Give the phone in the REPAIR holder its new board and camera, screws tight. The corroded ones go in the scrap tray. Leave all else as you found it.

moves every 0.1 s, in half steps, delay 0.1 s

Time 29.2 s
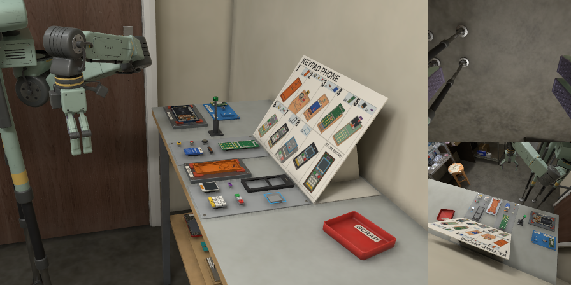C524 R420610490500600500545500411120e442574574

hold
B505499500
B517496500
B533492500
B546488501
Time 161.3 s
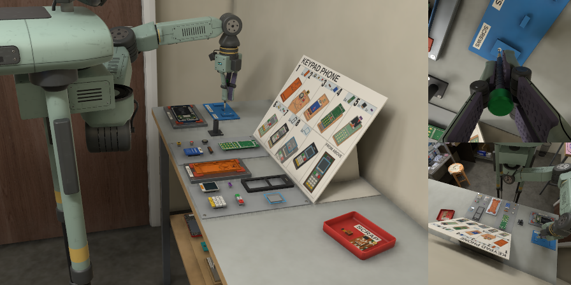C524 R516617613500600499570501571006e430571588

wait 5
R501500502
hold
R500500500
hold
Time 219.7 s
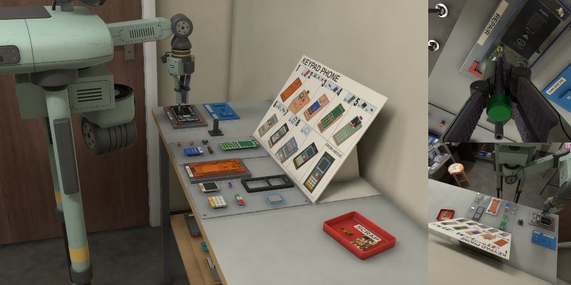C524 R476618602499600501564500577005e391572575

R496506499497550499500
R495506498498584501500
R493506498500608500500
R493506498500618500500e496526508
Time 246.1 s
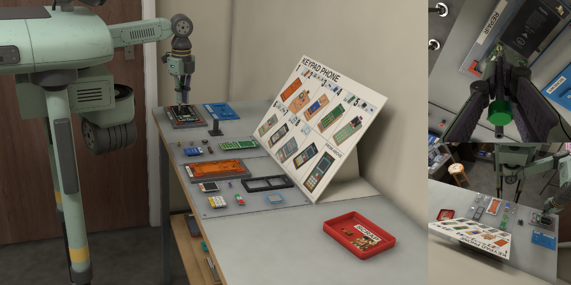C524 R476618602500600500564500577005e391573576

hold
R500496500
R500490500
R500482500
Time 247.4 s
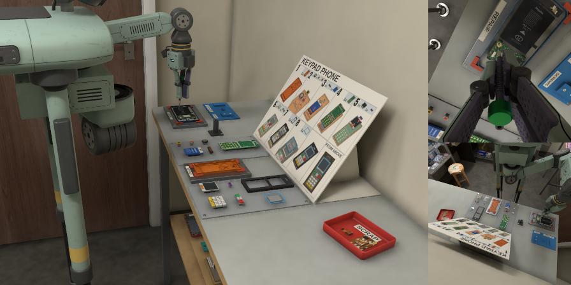C524 R477612601500600500569500573005e393571576

R547478452500574500500
R557476444498586501500
R562476440496594501500e566516538
R565482443494598502500
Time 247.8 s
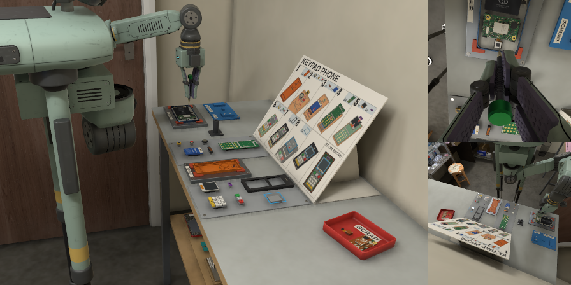C524 R487608591500600500597500526005e404573582

R564490448491596503500e576496524
R561496451489592504500e576490518
R556500455489584504500
R544508468490566501500
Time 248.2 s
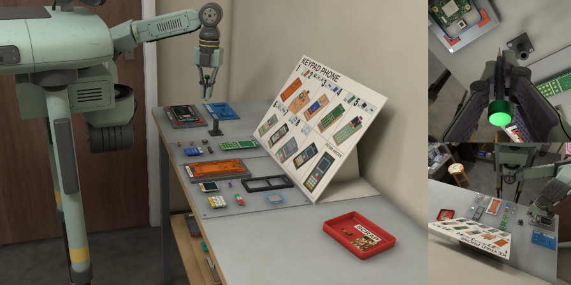C524 R501606580495600495591503458005e420573587

R529514481492542501500e532506508
R513512489496520499500e508490497
R503508497e493484492
Re492490494
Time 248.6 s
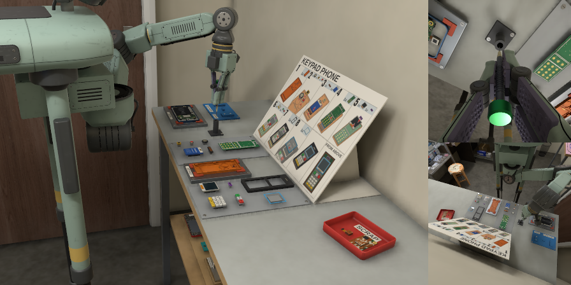C524 R506608576492599492576501435005e424573588

hold
R500500500
hold
hold
R500504500
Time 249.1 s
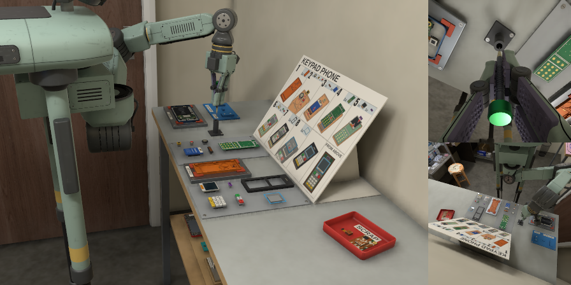C524 R506609576493599492577500436005e424572588

R500512500
R498526501
R498540501
R498548501
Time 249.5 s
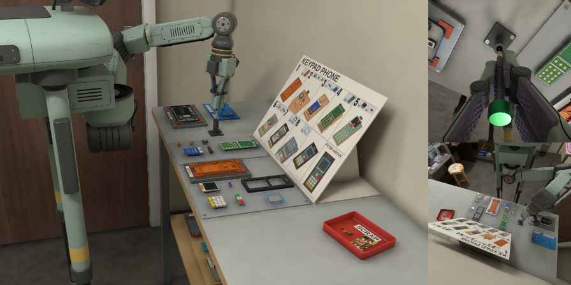C524 R506614576493599492577501436005e423575588

R500546500
R500534500
R502520499499500498526
hold
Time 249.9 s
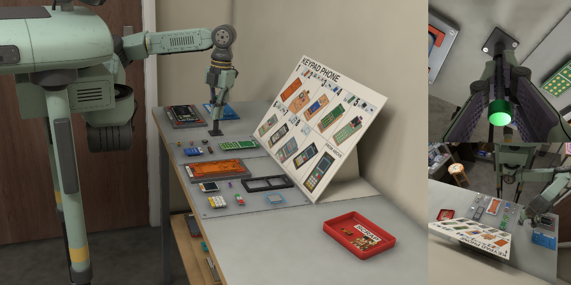C524 R506621576493599492577500436006e422578590

hold
hold
hold
hold
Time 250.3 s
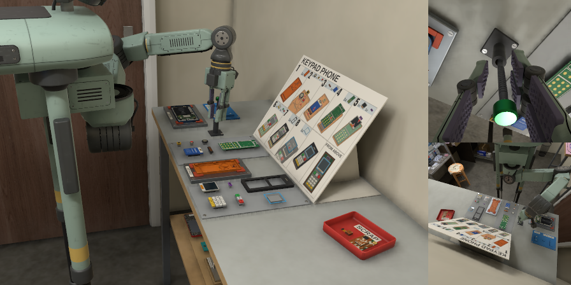C524 R506621576493599492577500436032e422578590

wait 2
R500490500
R500474500
R500450500
R500432500
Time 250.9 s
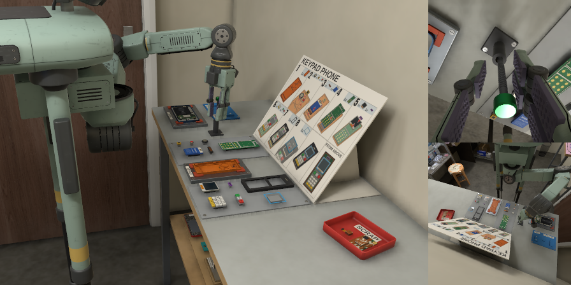C524 R506618576493599492577500436032e422576589

R500420500
R500416500500502500500
R496418506504506499500
R490426514507512495540
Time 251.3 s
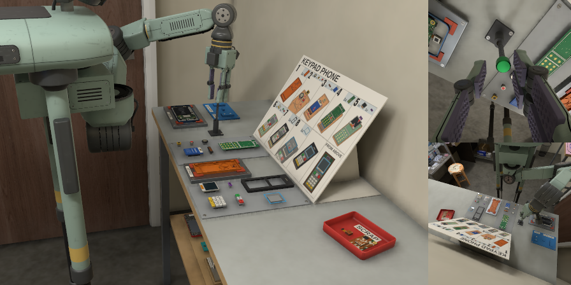C524 R506601576494599492576500435032e424568586

R476444534517528488540
R464464553527546482540
R455482565536556481540e426524494
R455492565539558484540e412522485
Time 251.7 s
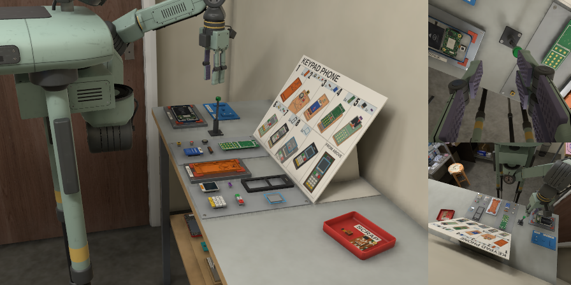C524 R499590587506599511553506416053e414569584

R463494551534546488537e426518484
R476496534523530494500e448508485
R491498516510514499500e475498490
hold
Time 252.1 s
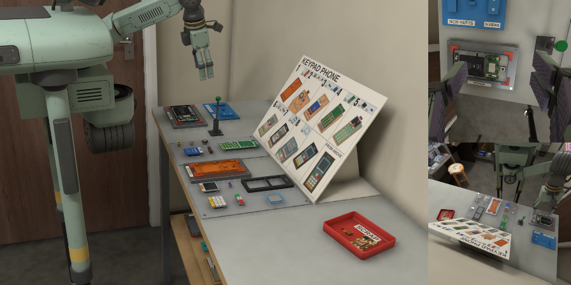C524 R493589594516595526532520407084e403571581

hold
hold
hold
hold
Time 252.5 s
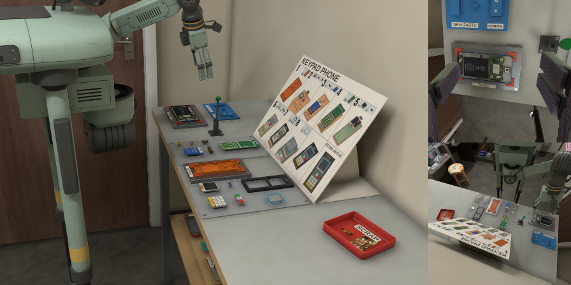C524 R493589594516595526532520407090e403571581

hold
hold
hold
hold
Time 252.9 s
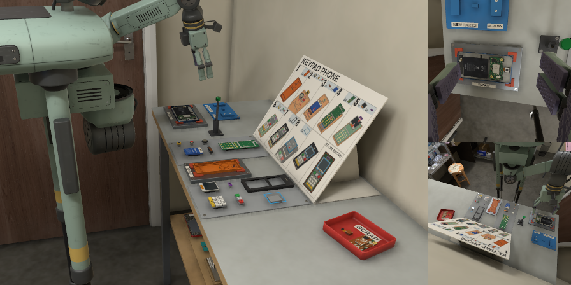C524 R493589594516595526532520407090e403571581

hold
hold
hold
hold
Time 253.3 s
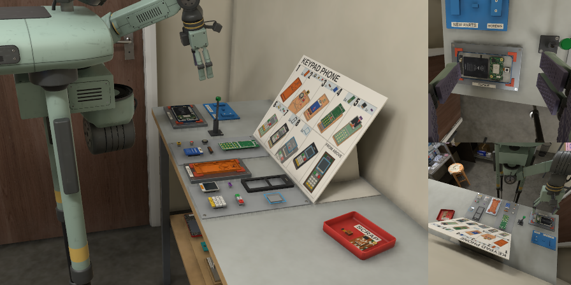C524 R493589594516595526532520407090e403571581

done
